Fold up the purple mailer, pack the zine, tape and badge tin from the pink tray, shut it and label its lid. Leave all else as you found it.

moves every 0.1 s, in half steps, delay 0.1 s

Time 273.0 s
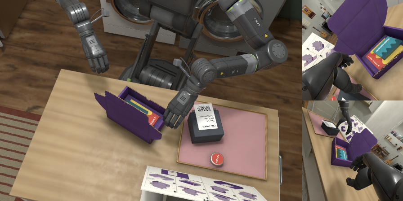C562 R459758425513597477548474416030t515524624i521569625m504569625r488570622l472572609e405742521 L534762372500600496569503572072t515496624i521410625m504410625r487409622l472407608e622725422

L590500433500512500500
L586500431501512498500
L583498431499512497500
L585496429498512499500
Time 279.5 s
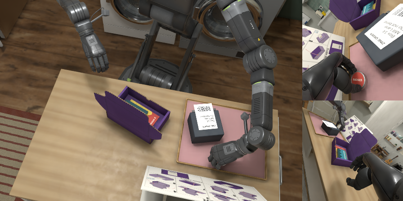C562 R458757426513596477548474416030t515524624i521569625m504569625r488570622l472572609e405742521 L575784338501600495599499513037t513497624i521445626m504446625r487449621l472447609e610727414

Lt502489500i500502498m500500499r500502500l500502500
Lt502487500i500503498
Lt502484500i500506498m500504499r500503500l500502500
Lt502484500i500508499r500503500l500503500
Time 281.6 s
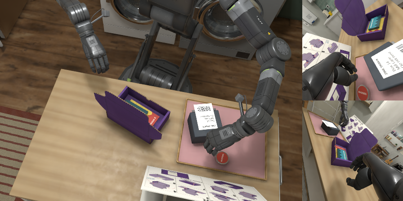C562 R459758425513597477548474416030t515524624i521569625m504569625r488570622l472572609e405742521 L568766345499600497598501522009t515467625i521443626m504442625r487442621l472441610e621722420

L530506489500496500500t500517500i500484499m500482500r500483500l498482500
L528504488500494500500t500518500i500480499m500483499r500482500l500483500
L528506488498494499500t500518500i500480500m500483500r500482500l501483499
L527508489498494499500t500514500i500484500m500486500r500485500l501487498
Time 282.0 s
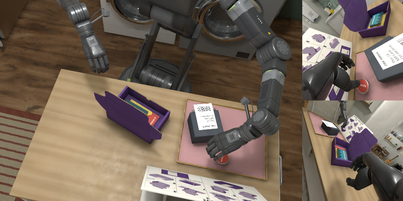C562 R459758425513597477548474416030t515524624i521569625m504569625r488570622l472572609e405742521 L574767342499600497597502526053t515487625i521420625m504419625r487419622l471417610e621722420

L526512491500496500500l501493498
L524516493500496500500l500497499
L520520492500496500500
L513524495
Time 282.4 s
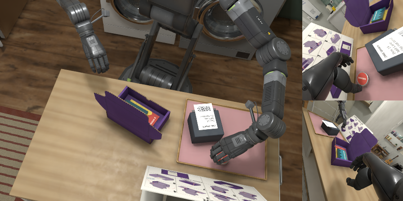C562 R459758425513597477548474416030t515524624i521569625m504569625r488570622l472572609e405742521 L579771340499600496596502529075t515498625i521408625m504408625r487407622l473407608e621722420

L507528497
L503530499
L502530501
L499522502
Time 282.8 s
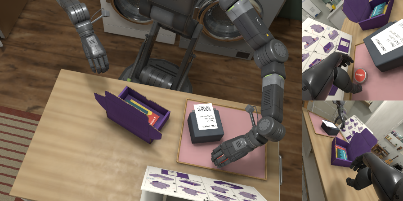C562 R459758425513597477548474416030t515524624i521569625m504569625r488570622l472572609e405742521 L581777339499600497596502529075t515498625i521408625m504408625r487407622l472406608e620724420

hold
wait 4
L501496503
hold
hold
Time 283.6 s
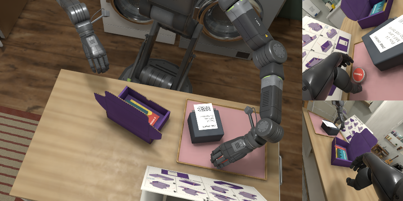C562 R459758425513597477548474416030t515524624i521569625m504569625r488570622l472572609e405742521 L581779339499600497596502529075t515498625i521408625m504408625r487407622l472406608e619725420

hold
L499522502
L500544500
L499548502
L499532502498498499500
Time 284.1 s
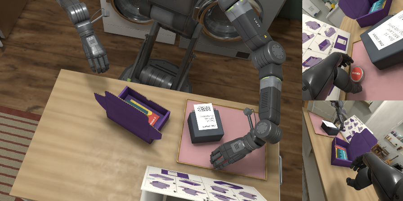C562 R459758425513597477548474416030t515524624i521569625m504569625r488570622l472572609e405742521 L581784339499600497596502529075t515498625i521408625m504408625r487407622l472406608e618727420

L499516502
hold
hold
hold
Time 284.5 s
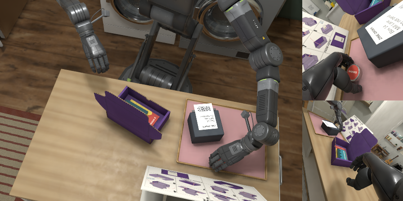C562 R459758425513597477548474416030t515524624i521569625m504569625r488570622l472572609e405742521 L581788339500600496595502530075t515498625i521408625m504408625r487407621l472406608e617729420

Lt500499500i500502500m500503500r500503500l500503501
Lt500496500i500505500m500505500r500505500l500505502
Lm500505500r500505500l500503501
Lt500496500i500505500m500505500r500506500l500506501
R499498502 L501500503t500497500i500505500m500505500r500506500l500504500
Lt500496500i500505500m500505500r500506500l500501499
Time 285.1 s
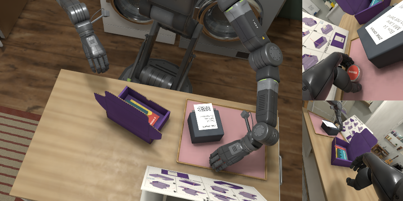C562 R459758425513597477548474416030t515524624i521569625m504569625r488570622l472572609e405742521 L581788339499600496595502530066t515495625i521413625m504413625r487410621l473413610e617729420

Li500505500m500505500r500506501
Lt500496500i500505500m500505500r500506501l499497498
Lt500496500i500505500m500505500l499497498
Lt500496500i500505500m500505500l499492498
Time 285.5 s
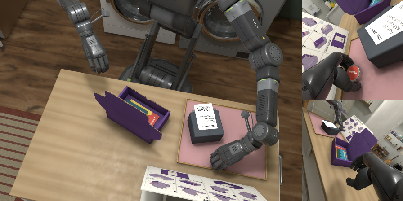C562 R459758425513597477548474416030t515524624i521569625m504569625r488570622l472572609e405742521 L581788339499600496595502530056t515491625i521420625m504420626r487414622l474417611e617729420

Lt500496500i500505500m500505500r500505500
Lt500496500i500505500m500505500r500505500
Lt500499500i500501500m500501500r500506500
Lt500493499i500503499m500501499r500509500
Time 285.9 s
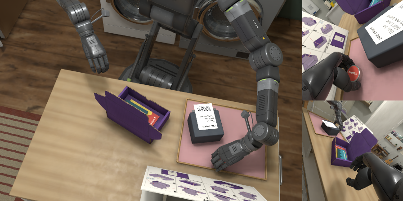C562 R459758425513597477548474416030t515524624i521569625m504569625r488570622l472572609e405742521 L581788339500600496595501530049t515489625i521424626m504425626r487421622l473410609e617729420

Lt501488499i500505499m500502499
Lt501484498i500508499m500504499l500501500
hold
Lt501485498i499509499m500505499r500501500
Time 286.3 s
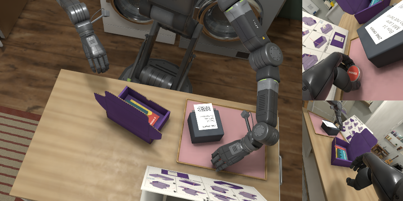C562 R459758425513597477548474416030t515524624i521569625m504569625r488570622l472572609e405742521 L581788339500600496595501530048t515488624i521424625m504425625r487430622l473410609e617729420

Lm500506499r500501500l500501500
Ll500502501
hold
hold
L497492501t501485499l500499500
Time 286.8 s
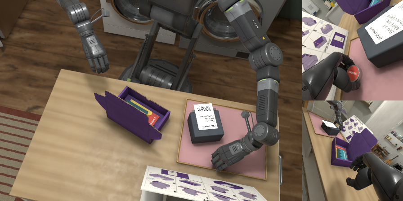C562 R459758425513597477548474416030t515524624i521569625m504569625r488570622l472572609e405742521 L581788339500600496595501530047t515487624i521425625m503425625r487431622l472412610e617729420

L497478501
L499440502
L495408504
L479398517500498500500e536456508
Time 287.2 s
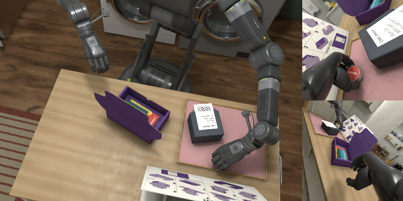C562 R459758425513597477548474416030t515524624i521569625m504569625r488570622l472572609e405742521 L581784339500600496595501530047t515487624i521425626m503425626r487431622l472412610e618727420

L456412533500494500500
L436440551500490500500
L419464561501486503500
L410482567501486503500
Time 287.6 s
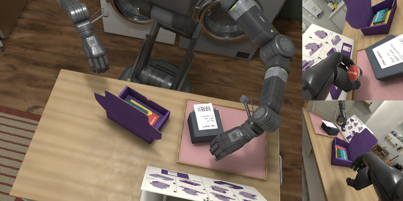C562 R459758425513597477548474416030t515524624i521569625m504569625r488570622l472572609e405742521 L574767344501600496594501534047t515487625i521425626m503425626r487431622l472412610e626720423

L409492569501486503500
L409496569499486502500
L409498569500486500500
L409496566500486500500
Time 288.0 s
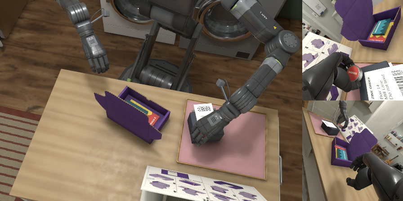C562 R459758425513597477548474416030t515524624i521569625m504569625r488570622l472572609e405742521 L555765358500600496590502543047t515487625i521425626m503425626r487431622l472412610e629718426

L407498565501484503500
L403498560501484503500
L402498554501486503500
L397496541499486502500
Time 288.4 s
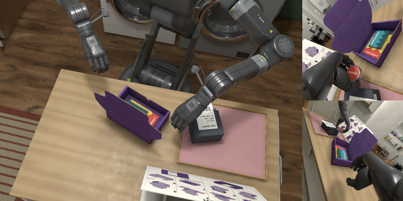C562 R459758425513597477548474416030t515524624i521569625m504569625r488570622l472572609e405742521 L537765371500600496585503552047t515487625i521425626m503425626r487431622l472412610e625724424

L394500527500488500500
L399514516500488500500
L416528510500490500500
L451524505
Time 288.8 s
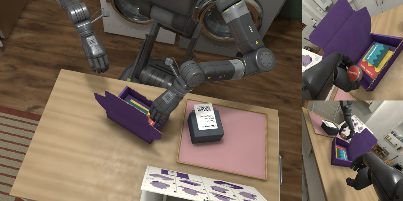C562 R459758425513597477548474416030t515524624i521569625m504569625r488570622l472572609e405742521 L516766377500600495580503560047t515487625i521425626m503425626r487431622l472412610e608735417

L482508502
hold
hold
hold
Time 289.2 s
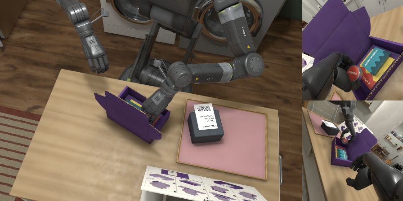C562 R458758425513597477548474416030t515524624i521569625m504569625r488570622l472572609e405742521 L509769377500600495579503562047t515487625i521425626m503425626r487431622l472412610e602738416

hold
hold
L502498501
hold
hold
L502498501
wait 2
L500522500500498500500
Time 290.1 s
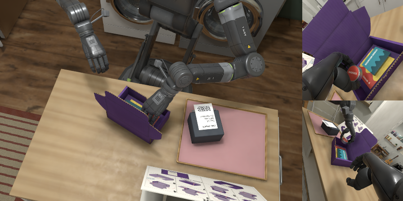C562 R458758425513597477548474416030t515524624i521569625m504569625r488570622l472572609e405742521 L510769377499600495579503562047t515487625i521425626m503425626r487431622l472412610e603738416

L497546501
L499562502500498500500
L499556502
L499546502
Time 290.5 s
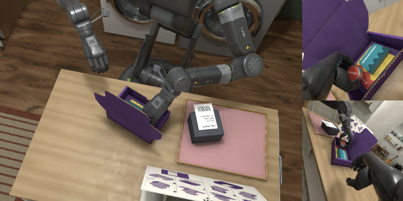C562 R458758425513597477548474416030t515524624i521569625m504569625r488570622l472572609e405742521 L509778377500600495578503563047t515487625i521425626m503425626r487431622l472412610e602741418

L499532502
L499526502
L502520501
L502514501t500485498l500498499
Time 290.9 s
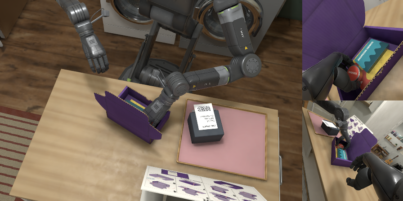C562 R458758425513597477548474416030t515524624i521569625m504569625r488570622l472572609e405742521 L509785377500600495578503563047t515487625i521425626m503425626r487431622l472412610e602744421

hold
hold
L500498500
hold
hold
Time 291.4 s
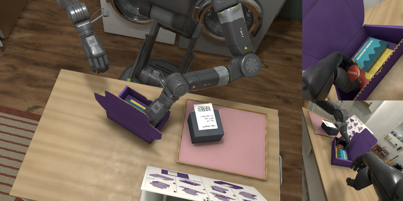C562 R458758425513597477548474416030t515524624i521569625m504569625r488570622l472572609e405742521 L509786377500600495578503563047t514487624i521425626m503425626r487431622l473413610e602744421

hold
Lt500487499m501505499l500498499
Lt500494500i500504500m500502500l500499500
Lt500501500i500499500m499500500l500499500
Lm500499500r500499500l500498499
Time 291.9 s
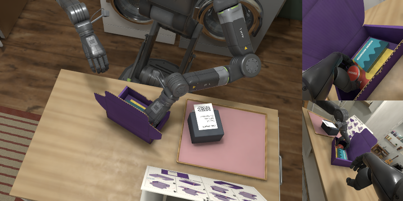C562 R458758425513597477548474416030t515524624i521569625m504569625r488570622l472572609e405742521 L509786377500600495578503563048t514487625i521424626m504425626r487431622l473414610e602744421

Lt500501500i500498500m500498500r500498500l500498499
Lt500502500i500498500m500498500r500497500l500497499
Lt500504500i500496500m500496500r500495500
Lt501509500i500490500m500489500r500490500l500493498
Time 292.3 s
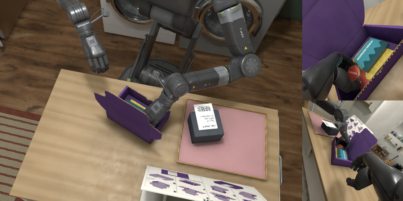C562 R458758425513597477548474416030t515524624i521569625m504569625r488570622l472572609e405742521 L509786377500600495578503563052t514489625i521422626m503423626r487429622l473414610e602744421

Lr500485500l500492497
Lt501504499m501494499r500487500l499492497
Lt500499499i500499499l499496498
Lt500497500l499498499
